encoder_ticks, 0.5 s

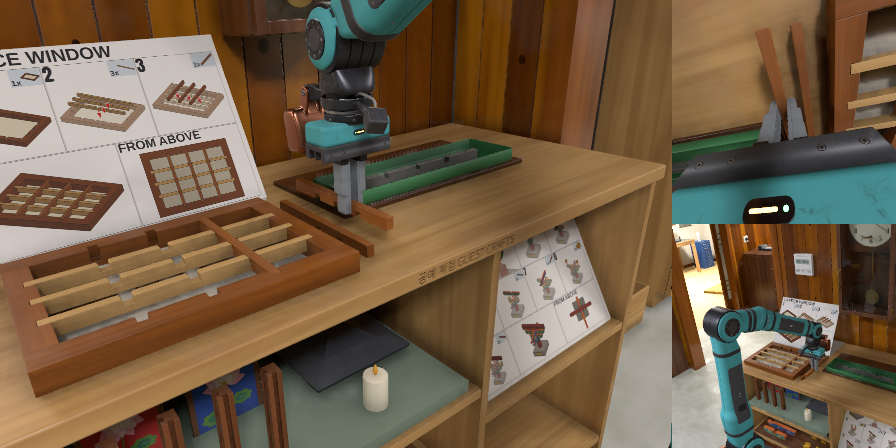R joints -15 -3 122 0 61 -6, 559 132 43, 0 0 -100, -35 94 0, 11. Camera -112 325 307, 89 -23 -39, -26 -96 -4
1880,2012,3439,2049,2740,1981,11

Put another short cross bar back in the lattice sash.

1764,1991,3417,2049,2772,2097,0
